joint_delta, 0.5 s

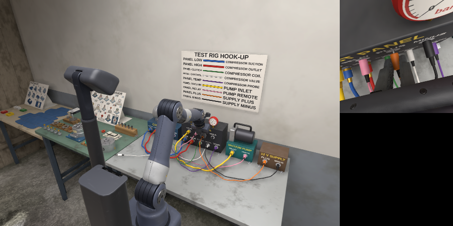R joints -1 35 75 -1 42 2, 653 4 939, 46 -1 -89, -1 -100 0, 13. Torso joints 409. Base. Camera -465 -441 1643, 77 49 -41, 52 -85 -3

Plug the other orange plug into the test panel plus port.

R500503497501490499487 B500500500
